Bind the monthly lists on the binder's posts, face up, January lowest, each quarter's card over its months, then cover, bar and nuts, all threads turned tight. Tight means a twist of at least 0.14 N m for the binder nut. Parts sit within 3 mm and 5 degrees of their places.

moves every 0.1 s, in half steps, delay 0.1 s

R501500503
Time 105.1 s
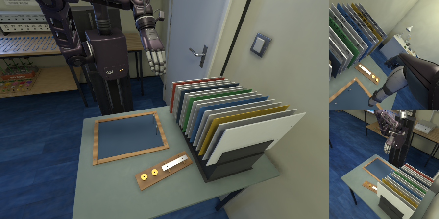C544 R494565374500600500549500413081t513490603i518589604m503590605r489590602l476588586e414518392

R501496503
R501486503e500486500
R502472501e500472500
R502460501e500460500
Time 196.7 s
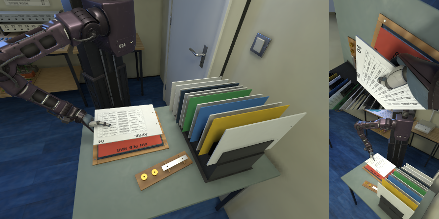C544 R441639362599489502511597480000t513533604i518547605m504545605r489542602l477544592e376561354

R502512501
R501514503
R501516503
R502516501498500499500
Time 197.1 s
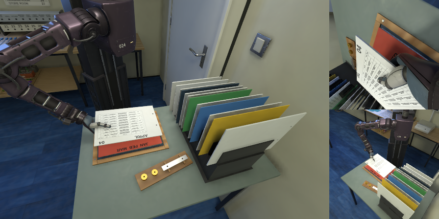C544 R441642362599489502511597480000t513533604i518547605m504545605r489542602l477544592e375563355

R502510501
hold
hold
hold
R496514500502500510500t500505499i499496499m500499500r501498499
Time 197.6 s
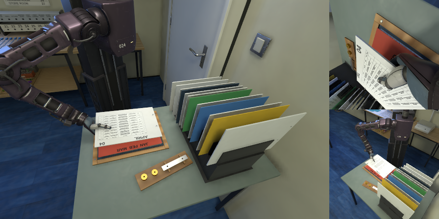C544 R441644362599489502511597479000t513533604i518547605m504545605r489542602l477544592e375565356

R486528496503500519500t501500500i500499500m500499500r500499500
R475524493506502527500t500498500i500503500m500503500r500503500l500502500
R465512491507502529500t500496500i501504500m500505500r500505500l500505500
R457506488506502531500r500504500
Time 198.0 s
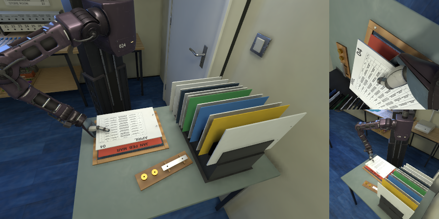C544 R438649361600502501498598482003t514532604i518549605m504547605r489544602l477545592e375564355

R454506486501502529500t500498500i500502500l500503500
R447506486498500525500
R445504485496500520500r500499499
R448496484494500513500
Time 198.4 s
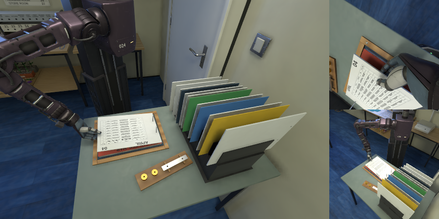C544 R427651358598521501479596483009t514529604i519552605m504550605r489547603l477548592e377556352

R454484486491498505500i500499500
R467462490486492498500t500499500m500501500r500503499l500505500
R483442495479488493500t499498500m500502500r500506500l500506500
R506426501472486488500i499500500
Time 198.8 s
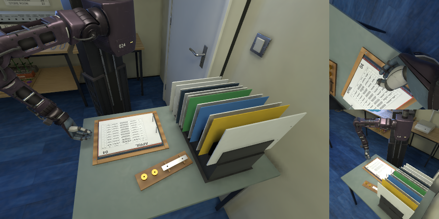C544 R418646355597524502477594474009t514529604i518551605m504551605r489548602l477551592e379550351

R524422504467484486500i499501500
R552436510465482485500t500499500
R580452513465480485500
R600466515466480483500
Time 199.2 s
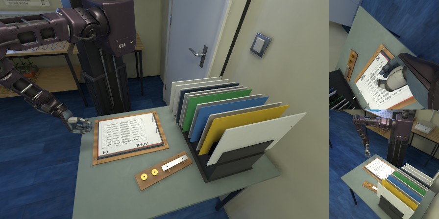C544 R425632357598516509490587452012t513527604i517552605m504552605r489553602l477554592e382542349

R613474516465480485500
R617478516465482485500
R617478518465482485500
R617478518467482486500
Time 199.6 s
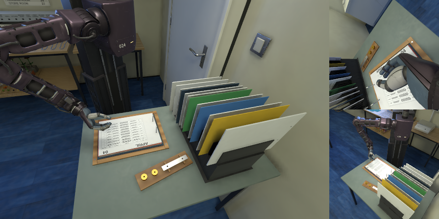C544 R447626360598509519506573432012t513527604i517552605m504552605r489553602l477554592e380547350

R615478517467482486500
R610480513464486487500
R605480509463494486500
R600480506463500486500
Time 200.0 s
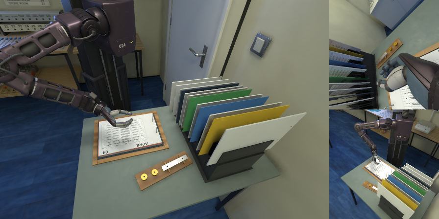C544 R470622363596505528521553418012t513527604i517552605m504552605r489553602l477554592e378563353

R594482504464506487500
R591484500463510486500
R592486503463510484500
R596490509467510486500
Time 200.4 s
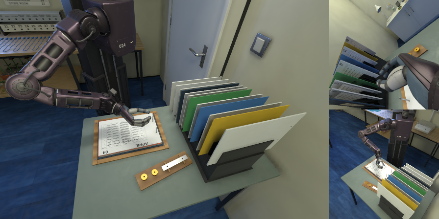C544 R489618363597502523521527406012t513527604i517552605m504552605r489553602l477554592e383584358

R600498515470508489500e581588529
R605506524472508490500e592582534
R603510529476506490500
R568508523485504494500
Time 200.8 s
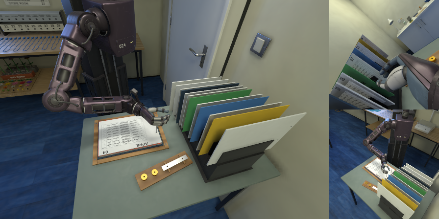C544 R510618366598497517517505402012t513527604i517552605m504552605r489553602l477554592e399603364

hold
hold
hold
hold
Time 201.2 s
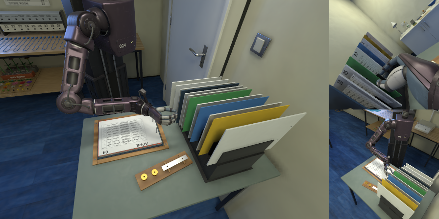C544 R516619368599496516516500401012t513527604i517552605m504552605r489553602l477554592e407609368

hold
R499502502
hold
hold
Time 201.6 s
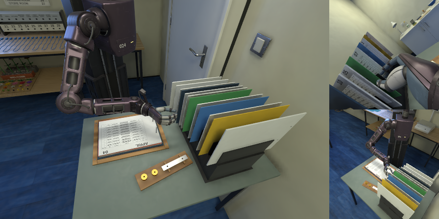C544 R516619368599496516516501401012t513527604i517552605m504552605r489553602l477554592e407609368

R502500501
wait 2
R522498510
R545498517
R557500520
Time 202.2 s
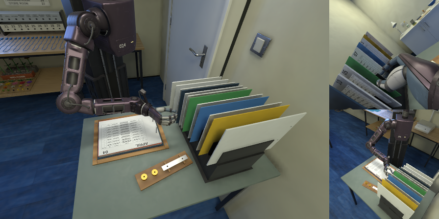C544 R517619368599496516516501401012t513527604i517552605m504552605r489553602l477554592e408609369

R554500517
R535500511
hold
hold
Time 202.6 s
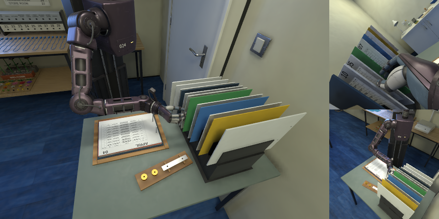C544 R527619371599496516516501401012t513527604i517552605m504552605r489553602l477554592e418613372

hold
hold
Rt500504500i500496500m500495500r501495500l500495500
R503500503
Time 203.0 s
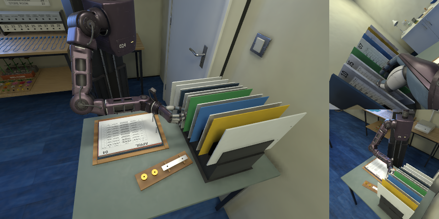C544 R527619371599496516516501401012t513527604i517552605m504552605r489553602l477554592e418613372

Ri500495500m500495500r500495500l500494500
Rt500503500i500495500m500495500r500495500l500494500
Rt500503500i500495500m500495500r500495500l500494500
Ri500495500m500495500r500495500
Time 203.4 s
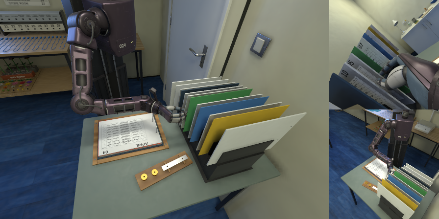C544 R528619371599496516516501401003t513531604i517547605m504546605r489547602l476548592e418613372

R499498502t500506498i500497499m500499499r500499499l501497500
R492498499t501514494i500494496m500497497r500497499
R456500490t502520491i499491495m500496496r501496498
R418500478r501497499
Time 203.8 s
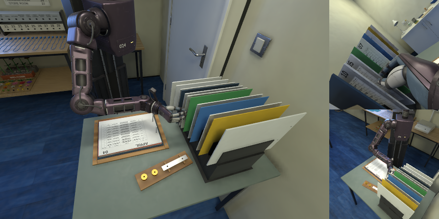C544 R527619371599496516516501401000t513532604i518544605m503545605r489545602l477543592e417613371

R397500471i499490496m501494497r501496498l500498500
R401498472
R439498484
R479498498
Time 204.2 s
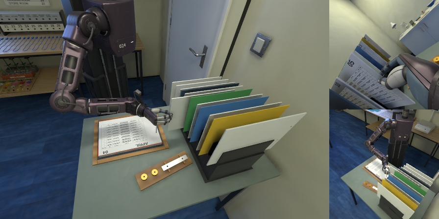C544 R509619365599497516516501401000t513533603i518545605m504545605r490545602l477541592e400606367

R501500503
hold
hold
R500500500t501509497i499495498m500497499r500498499
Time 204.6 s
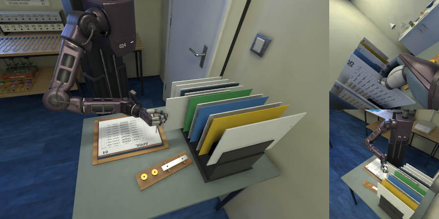C544 R506619365599496516516501401000t513533603i518544605m504545605r490545602l477541592e398604366

R498500499t500499500i500499500m500499500r500499500
R497498501t500498500i500502500m500502500r500502500l500502500
R501498503498498499500t500496500i500504500m500504500r500504500l500505500
R520500504495490491500i500505500m500505500r500505500e517504496
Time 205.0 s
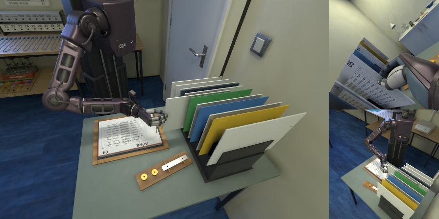C544 R505619365599496516516501401003t513530604i518546605m504546605r489546602l477542592e398604366

R542502509491482481500e538512499
R555504513490478478500i500503500m500503500r500504500l500508500
R558504517488476477500t500499500i500502500
R556504516488476477500
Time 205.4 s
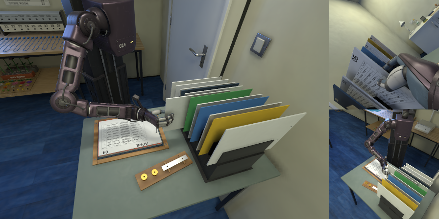C544 R513619367595485529528492404010t513528604i518550605m504551605r489551602l477549592e404606366

R551502513490476478500t500499501i500501500m499501500l500504500
R533500510493484486500t500499501
hold
hold
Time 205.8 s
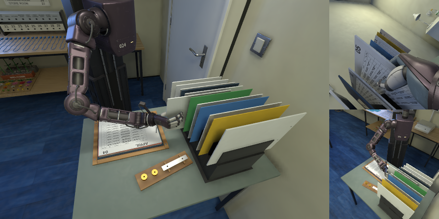C544 R522619369587476542539481410012t513527605i518552605m503552605r489553602l477554592e416608365

hold
hold
hold
R504500502t500506500i500496500m500495500r500494500l500495500
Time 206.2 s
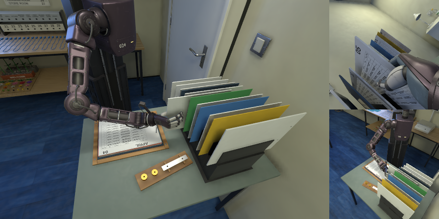C544 R522619369587476542539481410012t513527605i518552605m503552605r489553602l477554592e416608365

hold
R505498504t500506500i500495500m500495500r500494500l500494500
Rt500506500i500495500m500495500r500494500l500494500
R505500504t500500499i500500499m500495500l500494500
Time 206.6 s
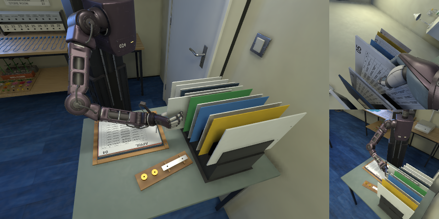C544 R522619369587476542539481410003t513532605i518548606m503547605r489546603l477549592e417608365

R506500502t500504498i500498499m500499499r500496499
Rt501509496i500495498m501499498
R499496502t501515495i499493498m501498498r500499500
R477476497t501515494i499492497m500497498r501498499
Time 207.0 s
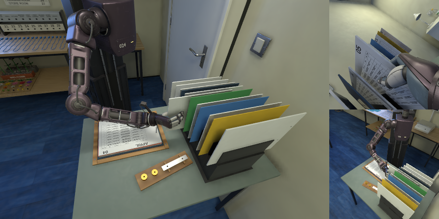C544 R523619369587476542539481410001t513533604i518547605m503546605r489543602l477544592e417608366

R453456488
R426456479t502514495r501497499
R410470476r500498499
R399484471
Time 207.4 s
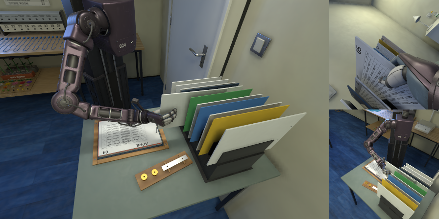C544 R512612366588477542539482410000t513534604i517547605m503546605r490543602l477544592e408604362

R391492470
R387496468
R387498468
R389500469
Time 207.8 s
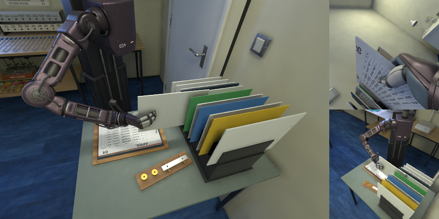C544 R489611360588477542539482410000t513534604i517547605m503546605r489543602l477544592e392591357

R392500473503500499500
R408502480511500500500
R424504489518500503500
R448506499528500506500
